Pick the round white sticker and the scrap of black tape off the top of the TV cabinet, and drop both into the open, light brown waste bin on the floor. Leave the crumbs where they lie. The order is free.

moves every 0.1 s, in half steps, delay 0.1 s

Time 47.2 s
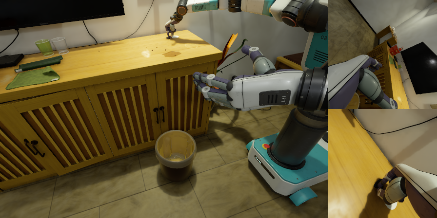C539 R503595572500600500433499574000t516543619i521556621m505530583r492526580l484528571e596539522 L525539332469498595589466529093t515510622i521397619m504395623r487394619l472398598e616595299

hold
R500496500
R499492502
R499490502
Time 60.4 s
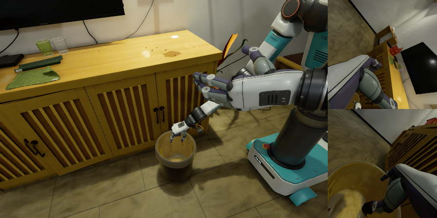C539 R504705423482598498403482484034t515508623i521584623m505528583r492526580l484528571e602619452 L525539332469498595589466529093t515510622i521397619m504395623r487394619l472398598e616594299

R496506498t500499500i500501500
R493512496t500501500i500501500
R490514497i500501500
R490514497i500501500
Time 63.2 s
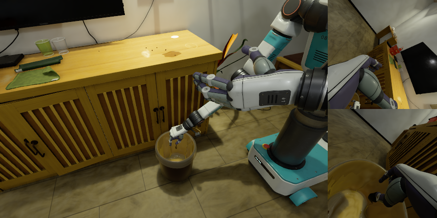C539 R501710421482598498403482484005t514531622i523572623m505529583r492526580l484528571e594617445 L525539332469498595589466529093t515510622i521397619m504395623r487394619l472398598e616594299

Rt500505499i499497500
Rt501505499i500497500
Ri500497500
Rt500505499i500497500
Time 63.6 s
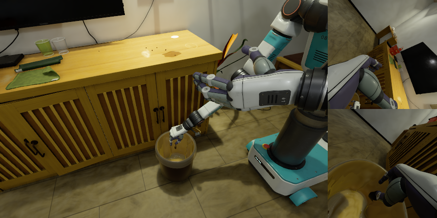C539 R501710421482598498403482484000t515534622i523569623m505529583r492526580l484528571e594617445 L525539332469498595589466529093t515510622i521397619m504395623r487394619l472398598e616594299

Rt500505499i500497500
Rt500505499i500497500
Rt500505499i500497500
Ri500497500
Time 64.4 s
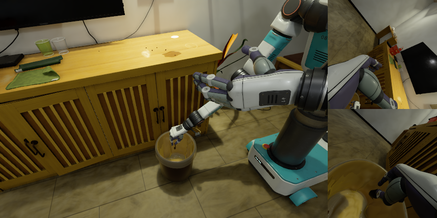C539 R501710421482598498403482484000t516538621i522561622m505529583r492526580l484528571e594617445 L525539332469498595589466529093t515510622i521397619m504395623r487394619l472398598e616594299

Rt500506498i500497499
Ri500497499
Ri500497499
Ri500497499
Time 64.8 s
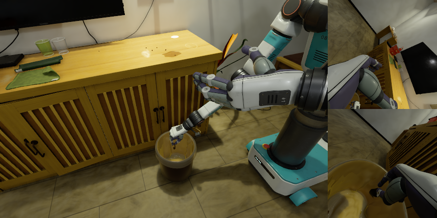C539 R501710421482598498403482484000t517540620i522558621m505529583r492526580l484528571e594617445 L525539332469498595589466529093t515510622i521397619m504395623r487394619l472398598e616594299

Rt499504499i500497499
Rt499504499i500497499
hold
Rt499505498i499497499
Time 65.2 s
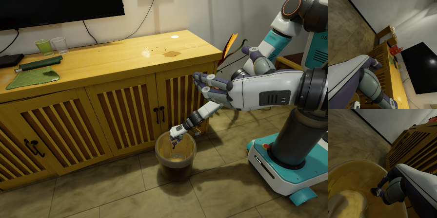C539 R501710421482598498403482484000t517541620i522554620m505529583r492526580l484528571e594617445 L525539332469498595589466529093t515510622i521397619m504395623r487394619l472398598e616594299

hold
hold
Rt501499501
Rt503506498
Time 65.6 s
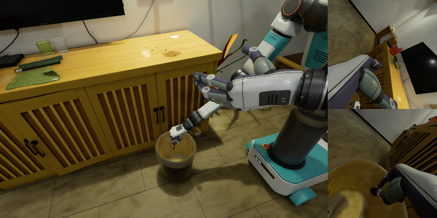C539 R501710421482598498403482484000t517541620i521554620m505529583r492526580l484528571e594617445 L525539332469498595589466529093t515510622i521397619m504395623r487394619l472398598e616594299

Rt503506498
Rt502506498i500497499
Rt502506498i500497499
hold
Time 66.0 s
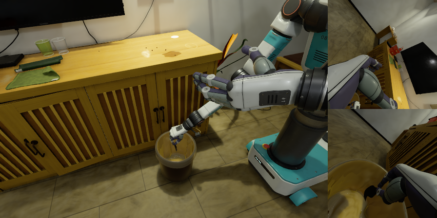C539 R501710421482598498403482484000t519541620i521554620m505529583r492526580l484528571e594617445 L525539332469498595589466529093t515510622i521397619m504395623r487394619l472398598e616594299

hold
Ri500497499
Rt502506498
hold
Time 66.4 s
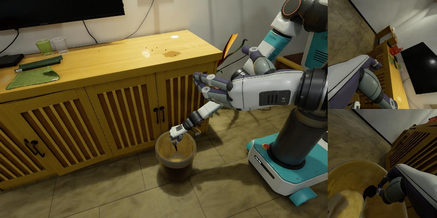C539 R501710421482598498403482484000t519542620i521554620m505529583r492526580l484528571e594617445 L525539332469498595589466529093t515510622i521397619m504395623r487394619l472398598e616594299

hold
hold
hold
hold
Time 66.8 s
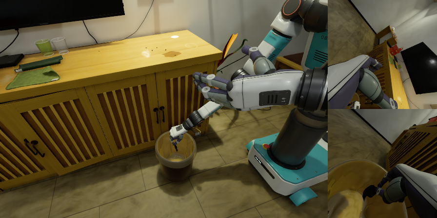C539 R501710421482598498403482484000t519542621i521555620m505529583r492526580l484528571e594617445 L525539332469498595589466529093t515510622i521397619m504395623r487394619l472398598e616594299

hold
hold
hold
hold
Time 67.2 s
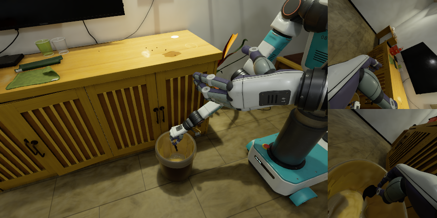C539 R501710421482598498403482484000t519542621i521555620m505529583r492526580l484528571e594617445 L525539332469498595589466529093t515510622i521397619m504395623r487394619l472398598e616594299

hold
hold
Rt498496501i500503501
Ri499502500
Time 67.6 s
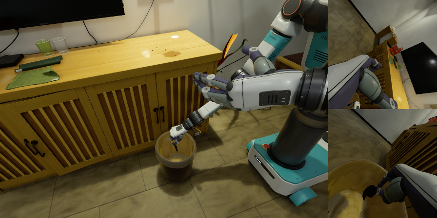C539 R501710421482598498403482484000t519542621i521555620m505529583r492526580l484528571e594617445 L525539332469498595589466529093t515510622i521397619m504395623r487394619l472398598e616594299

Rt498495501
Rt499495501i500501500
Rt499495501i500503501
Rt499495501
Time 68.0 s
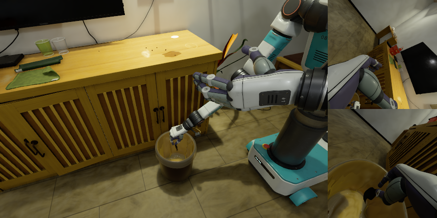C539 R501710421482598498403482484000t518536622i521557620m505528583r492526580l484528571e594617445 L525539332469498595589466529093t515510622i521397619m504395623r487394619l472398598e616594299

Rt499496501i500503501
Rt499496500
Rt499496500
Ri500501500
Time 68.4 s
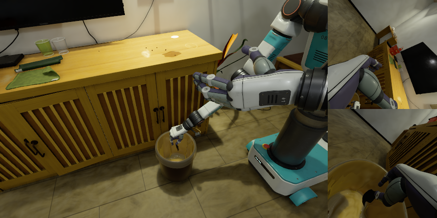C539 R501710421482598498403482484000t517531623i521560622m505528583r492526580l484528571e594617445 L525539332469498595589466529093t515510622i521397619m504395623r487394619l472398598e616594299

Rt499496500
Rt499496500i500501500
R497500501t498492499i500510501
R486498502i500511501
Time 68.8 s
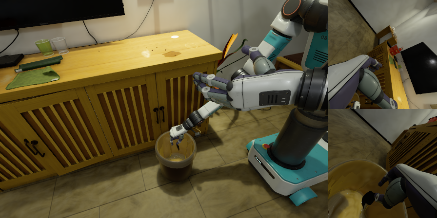C539 R501711421482598498403482484004t516527622i521562622m505528583r492526580l484528571e594617445 L525539332469498595589466529093t515510622i521397619m504395623r487394619l472398598e616594299

R472498501i500510501
R467498503
R470498500
R482498500
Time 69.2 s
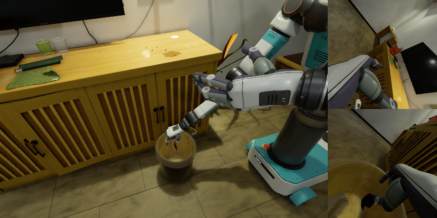C539 R495710422482598498403482484015t515521622i521573623m505528583r492526580l484528571e586612441 L525539332469498595589466529093t515510622i521397619m504395623r487394619l472398598e616594299

hold
hold
hold
Rt501487500
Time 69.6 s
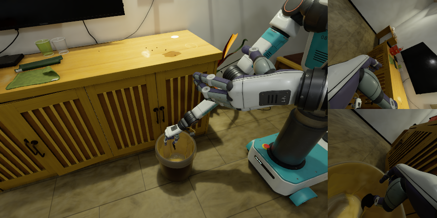C539 R494710422482598498403482484015t515521622i521573623m505528583r492526580l484528571e581609439 L525539332469498595589466529093t515510622i521397619m504395623r487394619l472398598e616594299

Rt502484502
Rt503484501
Rt501484500
Rt500486499
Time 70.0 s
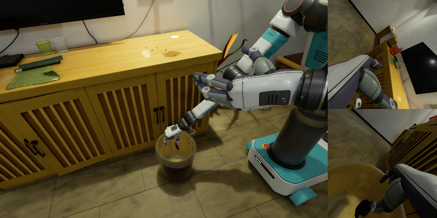C539 R494710422482598498403482484030t517506623i521573623m505528583r492526580l484528571e581609439 L525539332469498595589466529093t515510622i521397619m504395623r487394619l472398598e616594299

Rt499486498
Rt499490498
hold
hold
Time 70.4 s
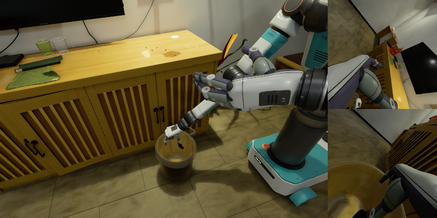C539 R494710422482598498403482484048t516488621i521573623m505528583r492526580l484528571e581609439 L525539332469498595589466529093t515510622i521397619m504395623r487394619l472398598e616594299

hold
hold
R502504501e503508504 L500506500e505502491
R504522502499500497500e508528506 L498522499e508512480
